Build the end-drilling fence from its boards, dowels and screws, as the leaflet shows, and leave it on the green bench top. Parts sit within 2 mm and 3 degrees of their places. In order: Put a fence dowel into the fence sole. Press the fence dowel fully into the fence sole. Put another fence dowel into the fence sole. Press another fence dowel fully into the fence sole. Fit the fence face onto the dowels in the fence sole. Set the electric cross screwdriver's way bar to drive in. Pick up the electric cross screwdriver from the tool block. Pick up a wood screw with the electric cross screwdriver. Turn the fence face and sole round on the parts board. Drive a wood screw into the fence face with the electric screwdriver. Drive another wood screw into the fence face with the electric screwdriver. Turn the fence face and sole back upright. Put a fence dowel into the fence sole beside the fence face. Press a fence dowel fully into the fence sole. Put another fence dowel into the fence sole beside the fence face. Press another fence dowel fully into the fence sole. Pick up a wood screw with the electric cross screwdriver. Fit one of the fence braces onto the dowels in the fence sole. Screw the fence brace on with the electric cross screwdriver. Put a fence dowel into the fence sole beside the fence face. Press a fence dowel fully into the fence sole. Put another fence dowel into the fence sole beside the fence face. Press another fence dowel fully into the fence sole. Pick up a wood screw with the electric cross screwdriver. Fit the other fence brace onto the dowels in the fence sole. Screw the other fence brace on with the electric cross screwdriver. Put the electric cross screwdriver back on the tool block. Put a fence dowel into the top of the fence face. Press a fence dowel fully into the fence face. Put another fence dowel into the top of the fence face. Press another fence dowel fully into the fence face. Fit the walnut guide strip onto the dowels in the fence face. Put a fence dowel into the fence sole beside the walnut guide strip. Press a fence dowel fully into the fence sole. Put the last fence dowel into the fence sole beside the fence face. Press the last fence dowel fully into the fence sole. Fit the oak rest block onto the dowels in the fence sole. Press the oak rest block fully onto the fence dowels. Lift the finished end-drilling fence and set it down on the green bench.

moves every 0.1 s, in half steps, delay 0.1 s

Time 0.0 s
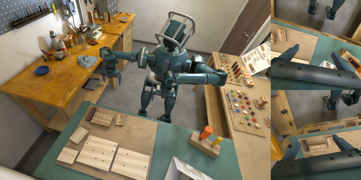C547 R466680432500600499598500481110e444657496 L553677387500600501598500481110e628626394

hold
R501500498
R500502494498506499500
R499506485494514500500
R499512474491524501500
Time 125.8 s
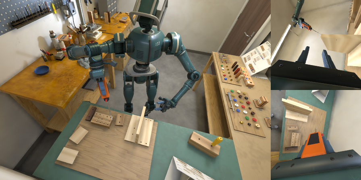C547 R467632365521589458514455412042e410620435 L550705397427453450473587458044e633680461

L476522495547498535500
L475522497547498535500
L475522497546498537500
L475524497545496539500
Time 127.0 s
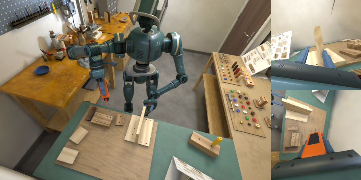C547 R467632365521589458514455412042e410620435 L534721395466482408410535526044e616697472

L476526502538492540500e472516513
L482520502529494530500
L487514499520496520500
L496508500511498511500
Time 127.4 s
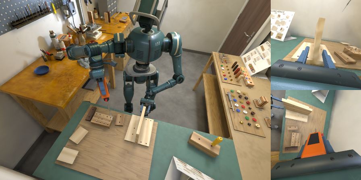C547 R467632365521589458514455412042e410621435 L529726395474498404404504526044e610701475

L497502501
hold
hold
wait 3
L497498490
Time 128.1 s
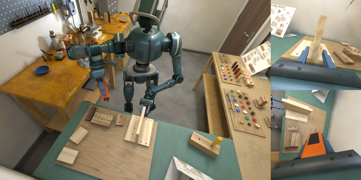C547 R467632365521589458514455412042e410620435 L529727396474500403403500526044e609701476

L496498477
L491498460499500502500
L488500448
L483498442
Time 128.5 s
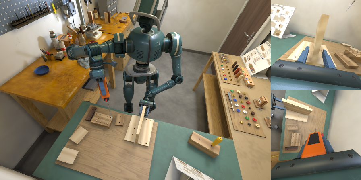C547 R467632365521589458514455412042e410620435 L527726389474499403403499526044e607701473

L484498440e470490461
L487500444e470490461
L487500450e472490468
L492500465e479494477
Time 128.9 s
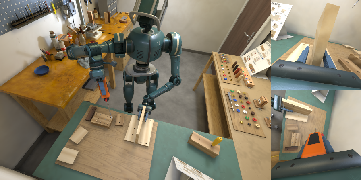C547 R467632365521589458514455412042e410620435 L524726377474499403403499526044e600700465

L495498479
hold
hold
hold
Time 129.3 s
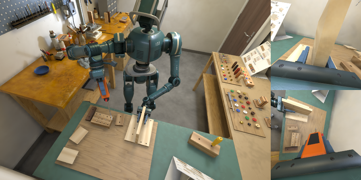C547 R467632365521589458514455412042e410620435 L523726373474499403403499526044e597699462

L500502500500498500460
L500502500500498500460
L500500500500500500460
hold
hold
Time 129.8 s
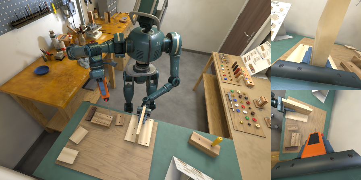C547 R467632365521589458514455412042e410620435 L523726373475499403403499525023e597699462

hold
hold
hold
hold
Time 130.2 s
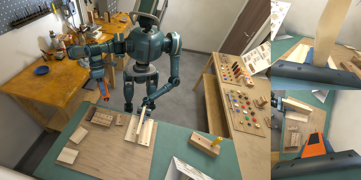C547 R467632365521589458514455412042e410620435 L523726373474500403403499526018e597699462

L500490500
L500478500499500497500
L500458500496500488500
L502442501490500475500
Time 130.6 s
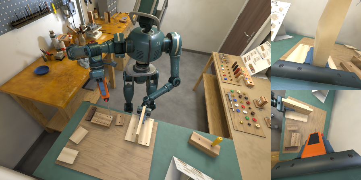C547 R467632365521589458514455412042e410620435 L523725373474502403403501526018e598699462

L500432500485500460500e523488485
L500432500481500448500e521484478
L501440498480500441500e519482477
L500450500479500436500e516482476
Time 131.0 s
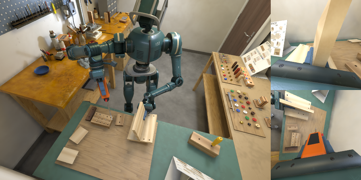C547 R467632365521589458514455412042e410620435 L523712373475502403409534525018e602697460

L500462500479500436500e513482477
L500474500480502439500e510482478
L500482500480502439500e510482478
L502486501481500437500e509482478
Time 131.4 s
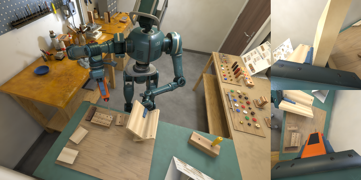C547 R467632365521589458514455412042e410620435 L523706373474501403435574518018e605693456

L502490501481500437500e506482479
L500492500481500437500e503482480
L500494500481500437500e501482479
L500494500481500437500
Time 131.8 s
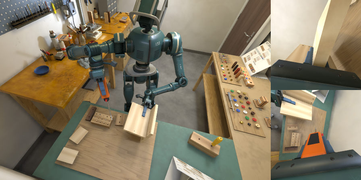C547 R467632365521589458514455412042e410620435 L523705373474502403477597508018e607689451

L500494500481500437500
L499494502481500437500e501482479
L499494502481500437500
L500496500481502437500
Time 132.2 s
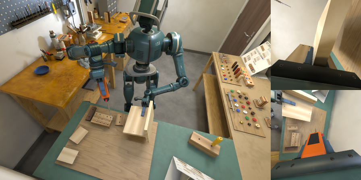C547 R467632365521589458514455412042e410620435 L523705373475502403524597496018e607685447

L502498501481500437500e499478480
L502498501480500439500
L500498500480500439500
L500500500481500437500e493480478
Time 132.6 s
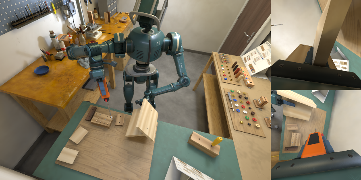C547 R467632365521589458514455412042e410620435 L523705373474501403565574484018e607681443

L500502500481500437500
L499508502481500437500
L501514503482500440500e486488486
L499516502481500442500e484488485
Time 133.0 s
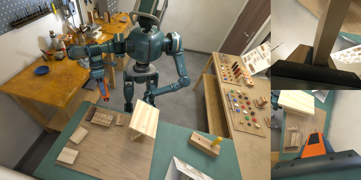C547 R467632365521589458514455412042e410620435 L523708373474502403591534477018e606677439

L500520500484500453500e482496491
L500526500489500468500e482504497
L502528501493500485500e484510503
L499524502495500496500e485512505
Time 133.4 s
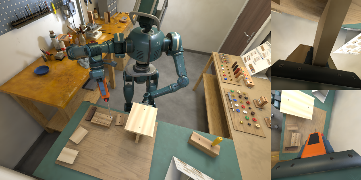C547 R467632365521589458514455412042e410620435 L523714372474501403597502474018e603676437

L499516502
L499506502
hold
L501502503
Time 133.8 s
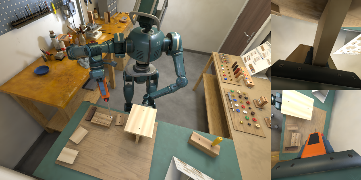C547 R467632365521589458514455412042e410620435 L523717372474501403597501474018e601677437

hold
L501500503
hold
R507498503502502501500
R524498509506506502500
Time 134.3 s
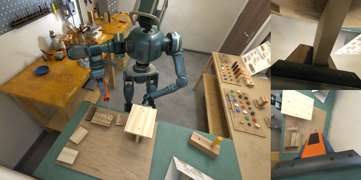C547 R467632365521589458514455412042e410620435 L523717372474502403597501474018e601677437

R548498514509510504500
R573500521516516504500
R590506528520520503500
R596510530522520504500
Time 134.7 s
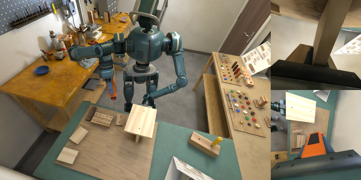C547 R479633368515593465506464407042e416618428 L523717372474501403597501474018e601677438

R596516528524520505500
R596522528522522504500
R594530529522522504500
R589536530522520504500e576482464
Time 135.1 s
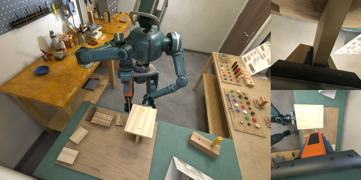C547 R500637374507598480492481402042e432614416 L523717373474501403597501474018e601677438

R587540529520520503500e575476473
R586540526518518505500e574488475
R574536524516516504500e569500477
R556528517512512502500e551506483
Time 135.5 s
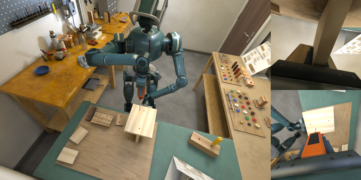C547 R519646380501600495479495402042e448611409 L523717373474501403597501474018e601678437

R532518510508508501500e531506491
R515506506
hold
hold
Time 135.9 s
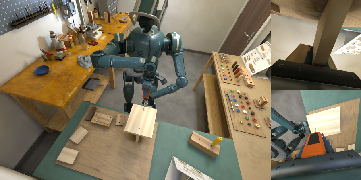C547 R525650382500600500474500403042e456612406 L523717373474501403597501474018e601678438

R498498499
hold
hold
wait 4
R501502503
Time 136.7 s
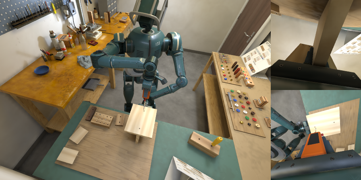C547 R525650382500600500474500403042e456612406 L523717373474500403597501474018e601678438

R503508503
R503514503500498500500
R505518504
R503518503501498498500
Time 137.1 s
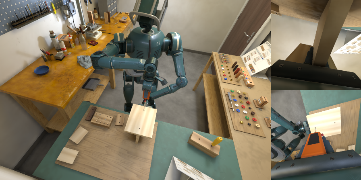C547 R526652382500600500475500403042e456613406 L523717373474500403597501474018e601678438

R501514503
R499514502
R501516503
R502518501
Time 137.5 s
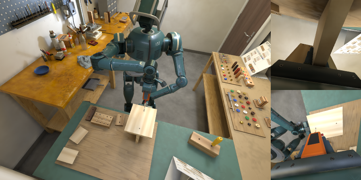C547 R526656383501600500475500403042e455615406 L523717373474500403597501474018e601678438

R500518500
R500514500
R500508500
R500504500
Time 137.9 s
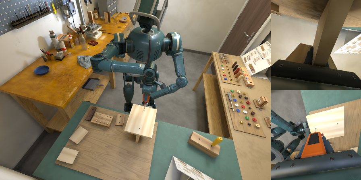C547 R526660383501600500475500403042e455617406 L523717373474500403597501474018e601678438

hold
hold
hold
R497508501
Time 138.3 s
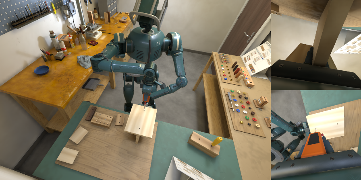C547 R526660383501600500475500403042e455617406 L523717373474500403597501474018e601678438

R499514502
R500520500
R500526500
R498532499
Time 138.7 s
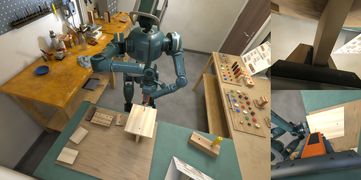C547 R527660383502600499475499403042e455617406 L523717373474500403597501474018e601678438

R497536501
R497538501
R498538499
hold
